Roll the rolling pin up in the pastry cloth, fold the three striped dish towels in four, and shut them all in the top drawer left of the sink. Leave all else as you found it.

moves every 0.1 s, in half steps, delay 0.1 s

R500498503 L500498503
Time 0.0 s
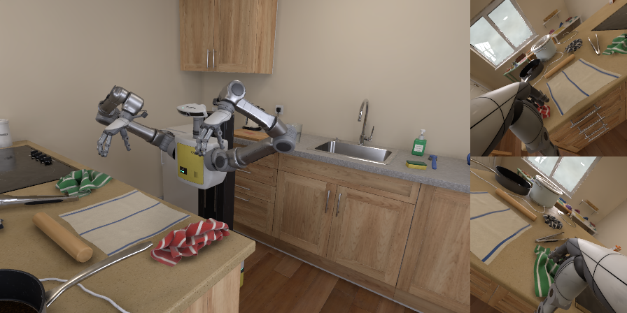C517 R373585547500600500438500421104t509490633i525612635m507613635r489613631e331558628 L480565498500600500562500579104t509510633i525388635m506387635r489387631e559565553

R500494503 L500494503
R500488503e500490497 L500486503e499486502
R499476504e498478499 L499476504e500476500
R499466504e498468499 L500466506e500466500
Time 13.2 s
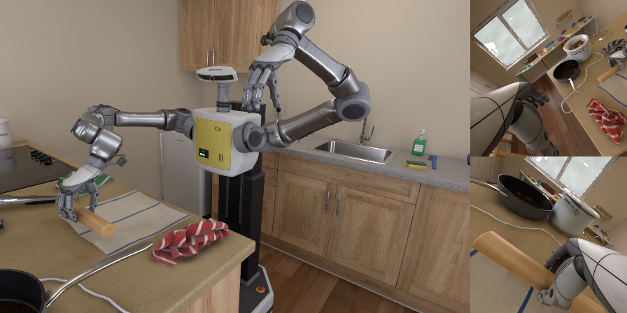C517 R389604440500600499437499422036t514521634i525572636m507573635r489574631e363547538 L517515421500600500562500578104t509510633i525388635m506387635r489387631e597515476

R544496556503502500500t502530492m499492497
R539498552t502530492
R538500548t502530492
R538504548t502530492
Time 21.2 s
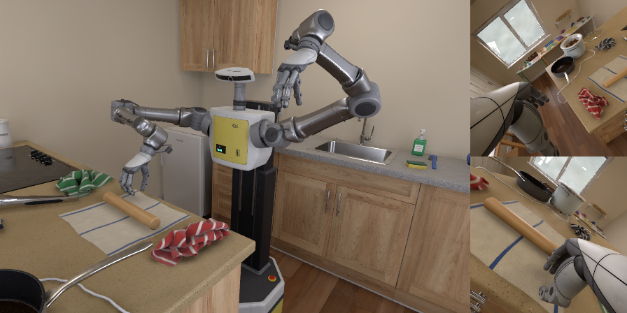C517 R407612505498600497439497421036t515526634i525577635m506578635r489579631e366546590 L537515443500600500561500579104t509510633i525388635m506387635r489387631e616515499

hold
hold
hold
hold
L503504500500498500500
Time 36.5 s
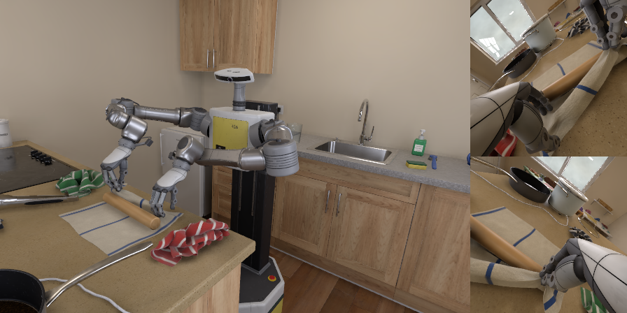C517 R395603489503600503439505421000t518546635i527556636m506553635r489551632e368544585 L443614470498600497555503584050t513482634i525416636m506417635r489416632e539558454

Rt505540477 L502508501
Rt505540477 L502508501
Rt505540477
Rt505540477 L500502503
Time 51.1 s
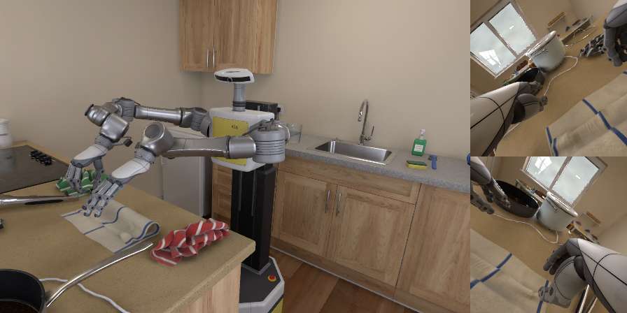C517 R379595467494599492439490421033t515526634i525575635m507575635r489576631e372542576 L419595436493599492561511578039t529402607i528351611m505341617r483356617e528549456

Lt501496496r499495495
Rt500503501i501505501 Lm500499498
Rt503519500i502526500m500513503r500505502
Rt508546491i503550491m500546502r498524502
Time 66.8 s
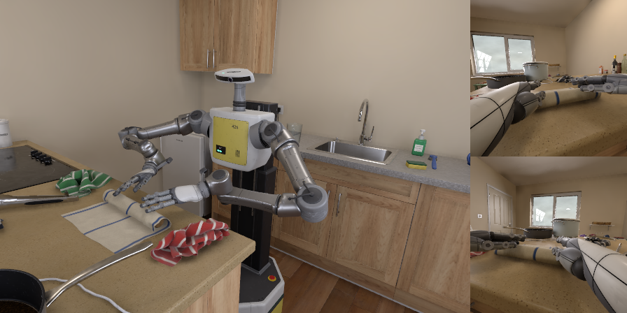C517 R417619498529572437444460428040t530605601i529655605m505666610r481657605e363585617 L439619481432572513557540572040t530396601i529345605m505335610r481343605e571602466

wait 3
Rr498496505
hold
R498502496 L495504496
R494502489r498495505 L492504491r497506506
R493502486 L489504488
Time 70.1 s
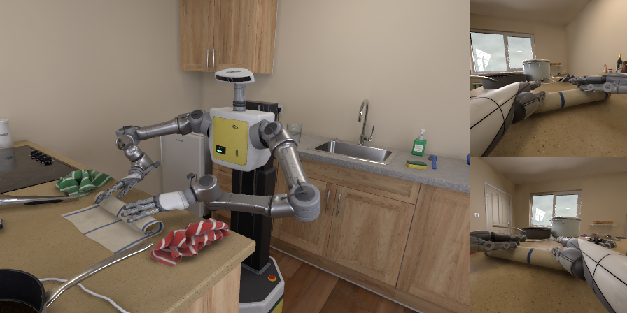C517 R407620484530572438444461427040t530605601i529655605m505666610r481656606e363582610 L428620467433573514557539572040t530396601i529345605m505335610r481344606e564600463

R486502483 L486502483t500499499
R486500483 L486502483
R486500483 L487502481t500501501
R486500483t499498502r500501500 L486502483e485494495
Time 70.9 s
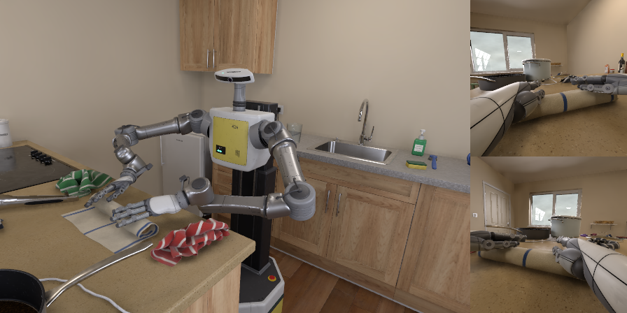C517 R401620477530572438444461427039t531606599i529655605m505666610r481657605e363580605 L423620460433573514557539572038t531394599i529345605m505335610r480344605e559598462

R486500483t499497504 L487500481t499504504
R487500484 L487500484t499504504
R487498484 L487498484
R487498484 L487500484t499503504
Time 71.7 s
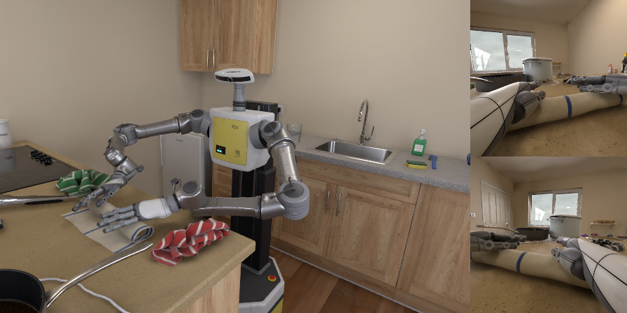C517 R395620469530572438443461427041t530603602i529655605m505666610r481656605e364578599 L416620452433573515557538572040t530396602i529345605m505335610r481344605e553597461

R494498492 L494500492
Rt500499500
Rt500500499
hold
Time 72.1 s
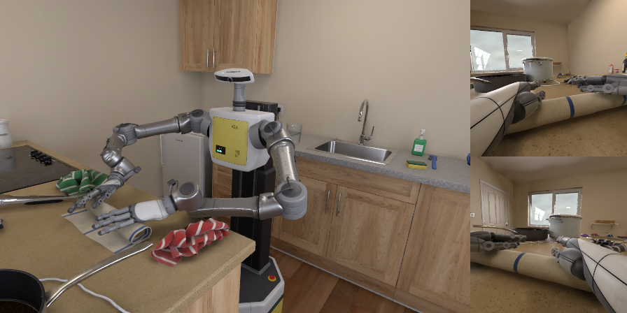C517 R393620467530572438443461427041t530604602i529655605m505666610r481656605e364577598 L415620450433573515557538573040t530396601i529345605m505335610r481344605e552596460

R502498501 L502498501
R502492501503500497500t500500501 L500490503501500498500e495482493
R505484504504500495500 L502484504503500497500
R508478507505500497500t500500501 L505478510505500497500t500500501
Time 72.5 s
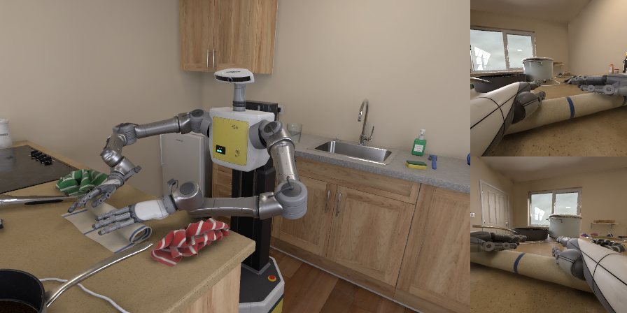C517 R393620467531572438443462427040t530604601i529655605m505666610r481656605e364576597 L415620450433573515557538573041t530397602i529345605m505335610r481344605e552595460

R512478510505500497500 L507478514505500497500t500498498
R518476513505502497500t500500499 L509476521505498497500
R526480519505502497500 L512478529505496494500
R533478529507504495500 L517478541505496494500
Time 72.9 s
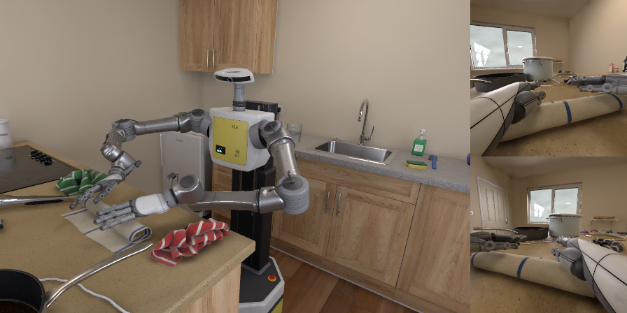C517 R395615469532574441441467426040t530604601i529655605m505666610r481656605e363571598 L416616453435574517558533575040t530396602i529345605m505335610r481344605e552590458

R542478537507504495500 L522478551505496494500e505478494
R544482538507504495500 L525482553507496495500e505478494
R538488536507504495500t500501500e497488503 L523488547505496494500e504486495
R529494530 L520494535504498495500
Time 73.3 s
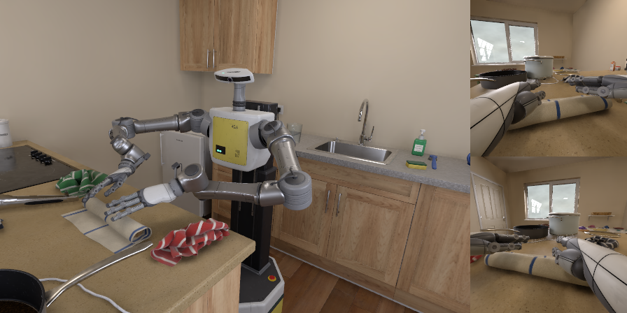C517 R403611475533575443438472427040t530604601i529655605m505666610r481656605e363569600 L420612462437575518556528578040t530396601i529345605m505335610r481344605e554585457

R522500524 L516500527
R517508520 L516506522
R513508516 L513508516
R509504511 L508506509
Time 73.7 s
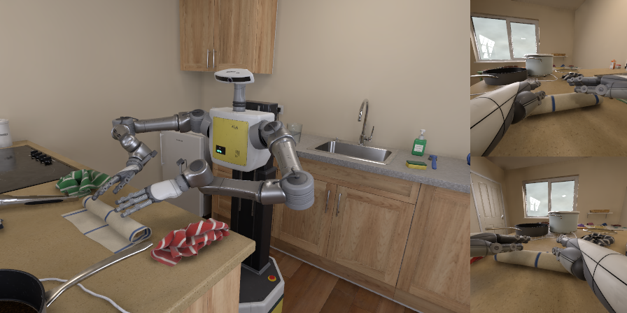C517 R408612481534576444437474427039t531605601i529655605m505666610r481656605e362569602 L424612468438576519556525579040t530396601i529345605m505335610r481344605e556586457

L503502505
R502500501
hold
hold
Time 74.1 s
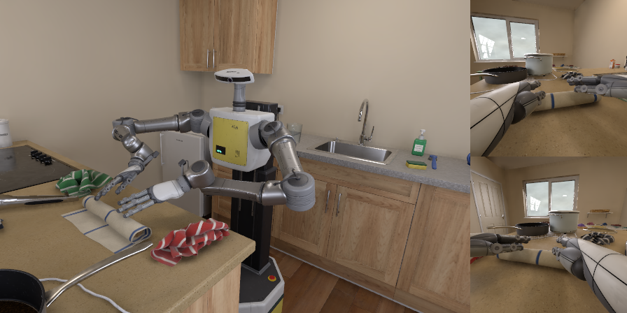C517 R409612482534576444437474427039t531605601i529655605m505666610r481656605e362570602 L425613469438576519556525579040t530396601i529345605m505335610r481344605e556587457

hold
R502502501 L502502501
R502506501 L500506500
R500508500 L500508500
R498508499 L498506499
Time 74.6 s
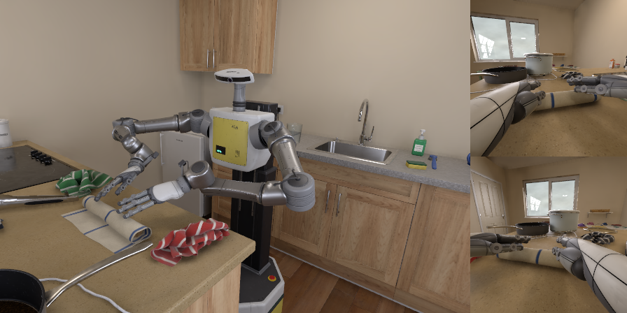C517 R409613482534576444437474427039t531605601i529655605m505666610r481656605e362570602 L425613469438576519556525579040t530396601i529345605m505335610r481344605e556588458

R495506493 L495506493
R491506489r499500500 L492506488
R487504484 L487506484
R486504480 L484506481
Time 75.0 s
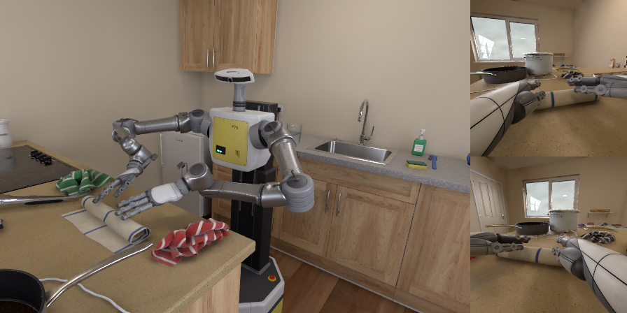C517 R407615480534576444437474427039t531605601i529655605m505666610r482657604e362571601 L424615468438576519556526579040t530396601i529345605m505335610r482342603e556589458

R484504478r498498502 L486504480r498502503e486494498
R484504481 L486504480r498503504
R486504483r498498502 L484504481
R484504481t500499501r498498502 L484506481
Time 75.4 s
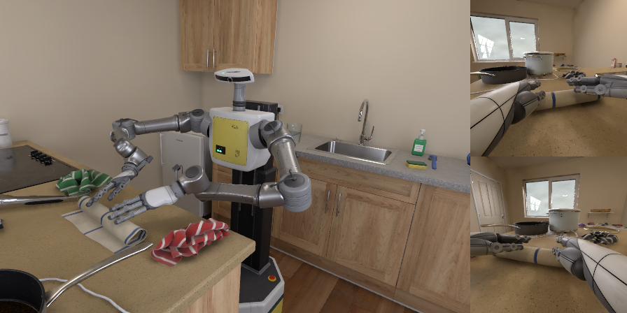C517 R404616476534576444437474427039t531605600i529655605m505666610r481657604e363571599 L420616463438577519556526579040t530396601i529345605m505335610r482342604e553588458

R484504478 L484506478r498504504
R484504478 L484504478
R486502480r498498502 L483504480r497503503
R484502481 L484504481
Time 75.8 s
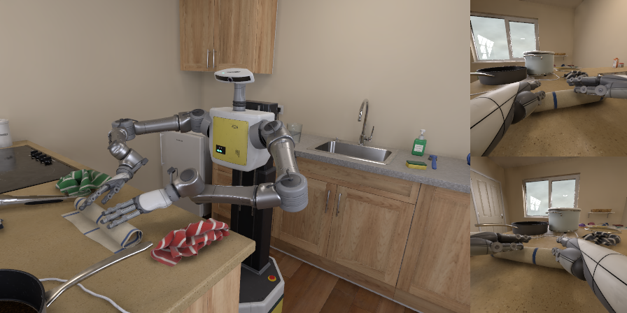C517 R400617471533576444437474427040t530604601i529655605m505666610r481656605e364571596 L417617458438577519556526579040t530396601i529345605m505335610r482344606e550588458

R483502480r499499502 L484504481
R484502478 L486504480
R486502480 L484504478e480496499
R486504480 L486504480r498501501e480494499
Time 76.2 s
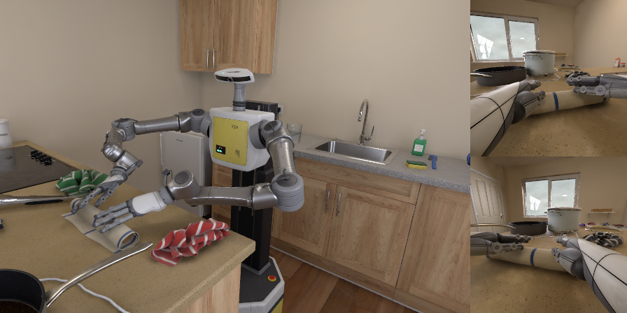C517 R397617466533576444437474427040t530604601i529655605m505666610r480657605e364570593 L413617454439577519556526579040t530396601i529345605m505335610r481344606e547588458

R486504480 L486504480e482498500
R486504480 L484504478r499501501e479498500
R486502480 L484504478
R486502480r500499501 L484502478
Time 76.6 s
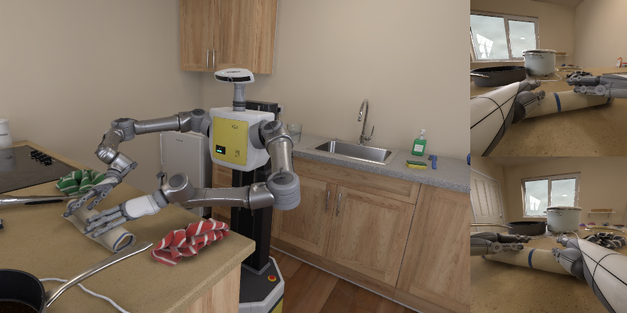C517 R393618462533576444437474427040t530605601i529655605m505666610r480656606e365569589 L409618449439577519556526579039t531395600i529345605m505335610r480345606e543586457

R486502480r500499501 L484502478r500499500
R484502478 L486502480
R484500478 L484500481r501499499
R486500480r500500499 L484500481t500502502r501499498
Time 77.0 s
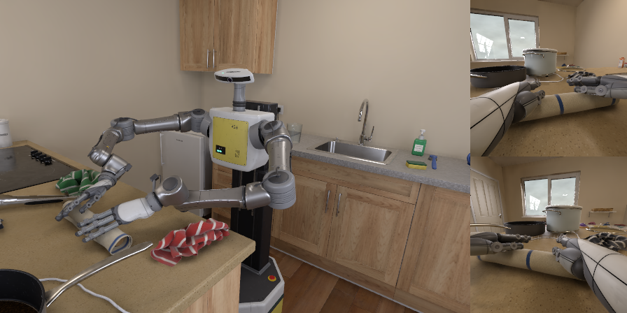C517 R389619457534576445437474427039t531605600i529655605m505666610r480655607e367567585 L405619444439577519556525579039t531395600i529345605m505335610r480343605e540585457

R484500481r501501499 L486502480r501498497
R484498481r501501498 L484500481t500500501r500498497
R486500480t500499501 L483500480r500498497
R487500481 L486500480r499498496
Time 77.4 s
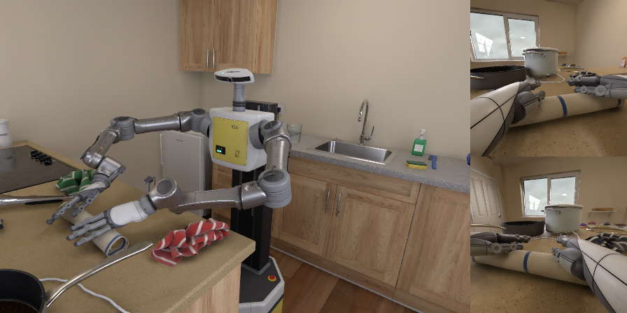C517 R386619452534576444437475427040t530605601i529655605m505666610r481656606e368565581 L402619440439577519556525579039t530395601i529345605m505335610r481345607e536585457

R492496488 L492498488
hold
R503498503 Lr500497497
hold
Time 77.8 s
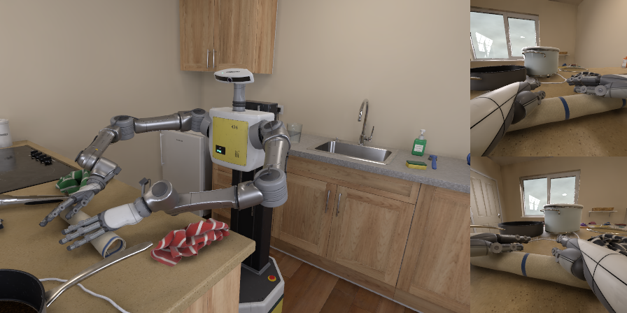C517 R383619449534576444437475427040t530604602i529655605m505666610r481656605e370564578 L400619437439577519556525579040t530396601i529345605m505335610r481345608e533584458

Rt500501500
Lr500499498
Lr500500499
R505500504t500500501 Lr500501500
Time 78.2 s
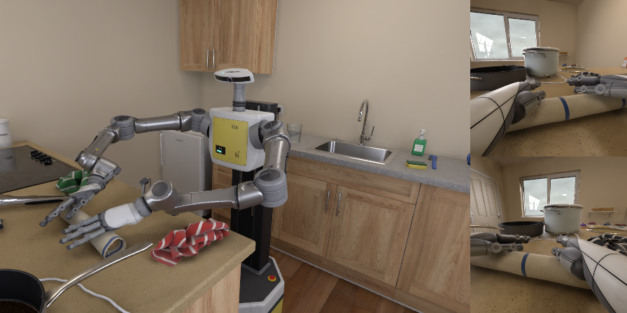C517 R383619449534576444437474427041t530604602i529655605m505666610r481656605e370564578 L400619437438576519556525579040t530396602i529345605m505335610r481343605e534584458

hold
R505498504t500501500
hold
hold
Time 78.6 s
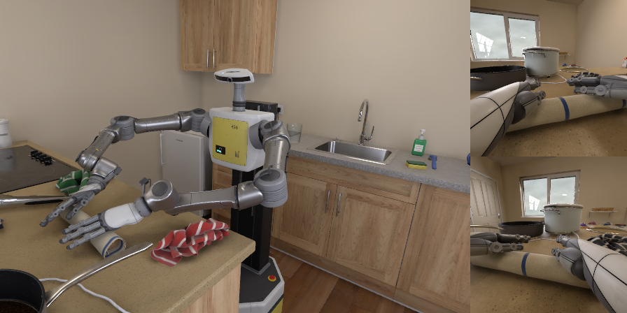C517 R384619449534576444437474427040t530604602i529655605m505666610r481656605e370564579 L400619437438576519556525579040t530396602i529345605m505335610r481344605e534584458

hold
R503486503 L500486503
R503472503 L500472503
R502462504 L502462501t500500499
R503460505503500503500 L503460503498500499500e494460492
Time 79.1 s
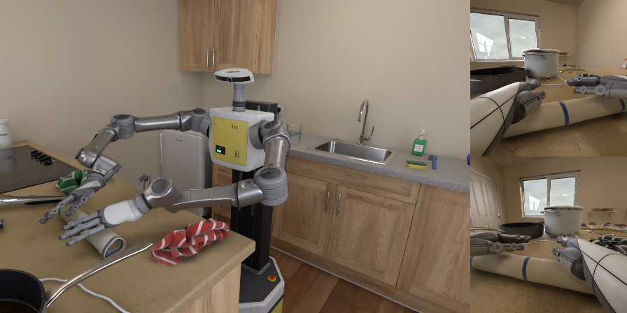C517 R384616449534576444437474427040t530605601i529655605m505666610r481656605e369562579 L399616437438576519556525579040t530396602i529345605m505335610r481344605e534583457

R505456510511502509500 L508454507494498489500e494434489
R507450519518504516500 L516450509488498477500e491416489
R508446536524504521500 L532446515485498471500e495408490
R508442549524502524500 L545442518485496471500e507404492
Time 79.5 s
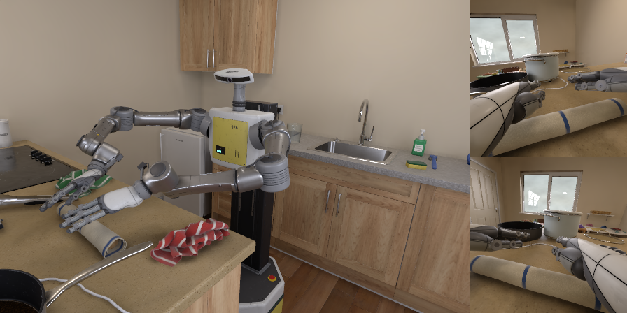C517 R384607452527583451437476426040t530605601i529655605m505666610r481656605e369553579 L402607437446583514557524578040t530396601i529345605m505335610r481344605e533570455

R511440557524502524500 L558440521485496468500
R513440564526504522500e508422518 L565440522485496468500
R518442565526504522500 L568440522485496468500
R520444562526504522500 L570442523486498470500
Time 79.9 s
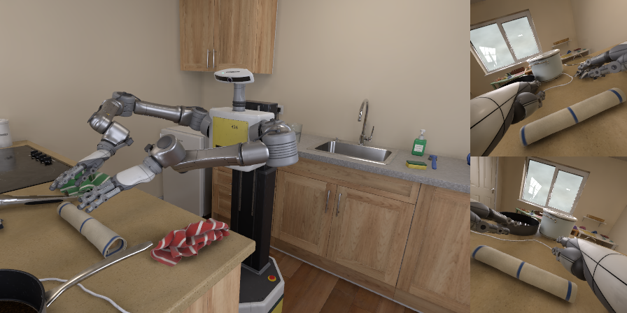C517 R385595465511593466439479424040t530605601i529655605m505666610r481656605e370536583 L415595441465593502559521578040t530396601i529345605m505335610r481344605e538550454

R523446556525502517500 L567446523491498471500
R526450552523500510500 L567448521495498475500
R529450549520500504500 L568450519500500479500
R532452552520500501500 L571452519503500481500e541446514
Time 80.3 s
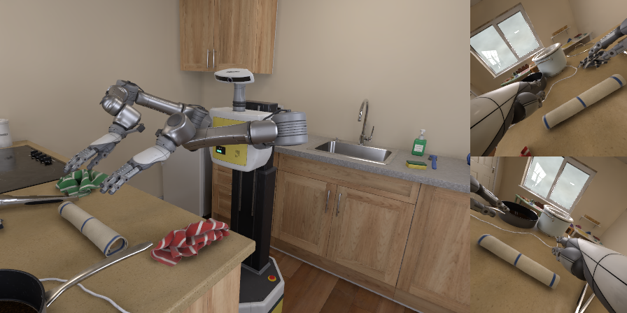C517 R390584477501598481439485422040t530605601i529655605m505666610r481656605e373523587 L430584445482598495561515578040t530396601i529345605m505335610r481344605e544536456

R535452554518500500500 L575452520504500483500
R537454555518500500500 L580452521504500483500
R538456554518502500500 L581454522504498483500
R538460551517502502500 L577458521506498484500
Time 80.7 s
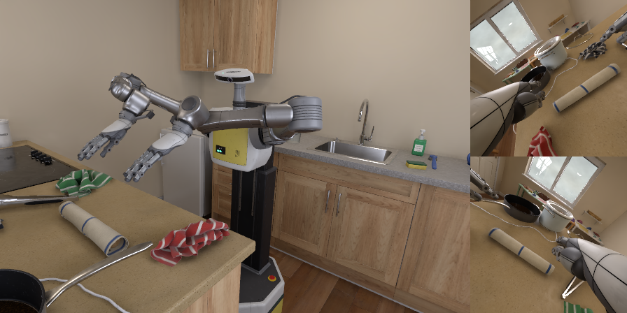C517 R397575489500600493439495421040t530605601i529655605m505666610r481656605e375515591 L447574449494600498562506578040t530396601i529345605m505335610r481344605e555525459

R525474532 L549472513505500488500t500499500
R511488512506498500500 L519488506
hold
R497502500501500498500
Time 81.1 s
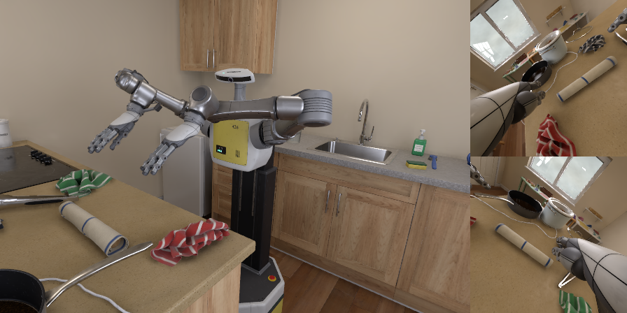C517 R401570494500600500439499421040t530605601i529655605m505666610r481656605e377511592 L456570451500600500562500579039t530395601i529345605m505335610r481344605e562521462

hold
hold
R502494504 L503496505
hold
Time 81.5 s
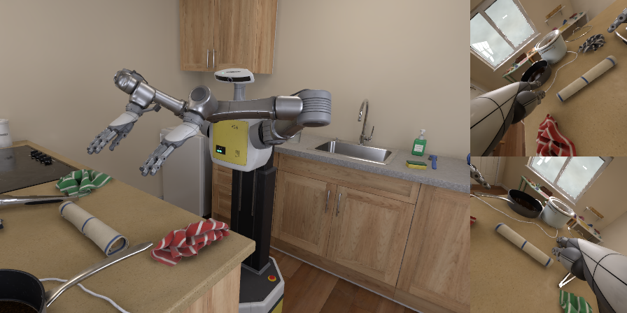C517 R401570494500600500439500421040t530605601i529655605m505666610r481656605e376511592 L456570451500600500562500579039t531395601i529345605m505335610r481344605e562521462

L500498503
hold
R500498503
hold
Lt499503503i500502502m500500501
Lt494523520i498511511m500507507r501502503
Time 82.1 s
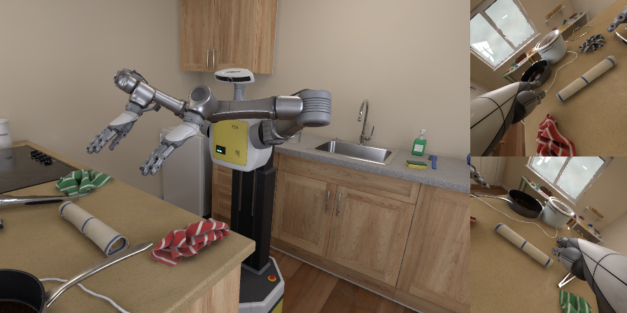C517 R401570494500600500439500421040t530605601i529655605m505666610r481656605e376511592 L456570451500600500562500579039t531395601i529345605m505335610r481344605e562521462

Lt487559534i497524520m501524518r503511511
Lt482593530i497532523m502538521r505521517
Lt484589512i498530518m502538515r506534520
Lm501525508r504524513
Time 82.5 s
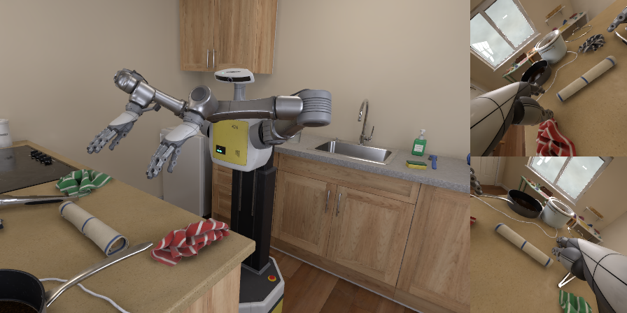C517 R401570494500600500439500421040t530605601i529655605m505666610r481656605e376511592 L456570451500600500562500579071t518451635i526368625m506359628r484356616e562521462

Lt496526495m500514503r502518507
Lr501510503
Lm500503500
Rt499497503i500498503
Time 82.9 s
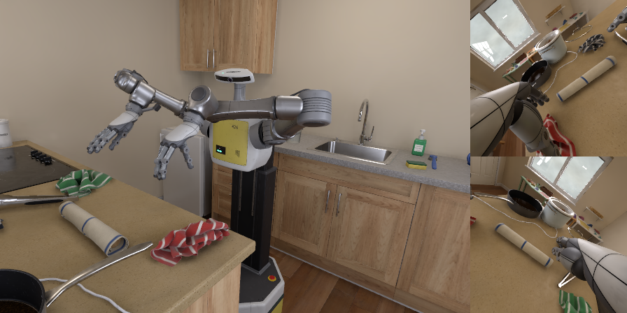C517 R401570494500600500439500421040t530605601i529655605m505666610r481656605e376511592 L456570451500600500562500579104t509509633i525387635m507386636r488384630e562521462

Rt494478519i499489511m500493507r500498503
Rt487442534i498478520m501479517r502490510
Rt482408530i497469523m502462522r505476520
Rt484410512i497471517m502462516r506465521
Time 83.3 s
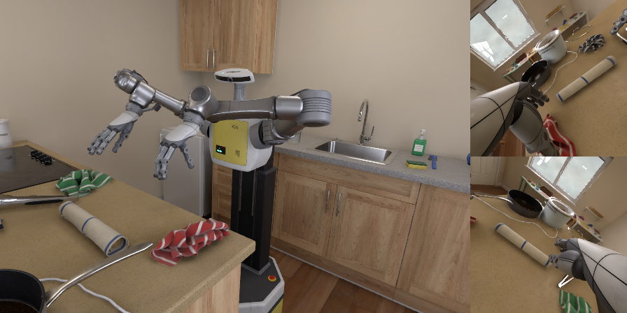C517 R401570494500600500439500421053t525581621i528644617m505657619r482653609e376511592 L456570451500600500562500579104t509510633i525387635m507387636r489387631e562521462

Ri498479510m501474508r505475513
Rt496473495m500485502r503483506
Rr501492502
hold
